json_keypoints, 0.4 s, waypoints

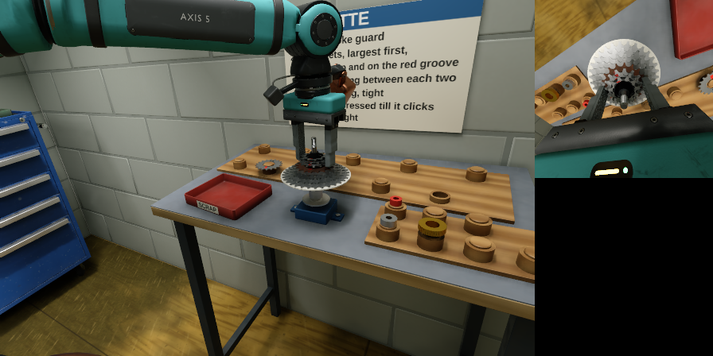R 751 0 132, 0 0 -100, -40 92 0, 61. Base. Camera 473 -503 351, 30 86 -41, 93 -37 -10
{"arm": {"points": [751.1, 0.1, 252.2, 767.2, -37.3, 132.2, 735.0, 37.4, 132.2]}, "base": [0.0, 0.0, 0.000]}

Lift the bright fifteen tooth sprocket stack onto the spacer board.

{"arm": {"points": [756.5, 0.1, 318.5, 770.8, -32.9, 198.5, 742.5, 33.0, 198.5]}, "base": [-0.2, 0.0, 0.000]}
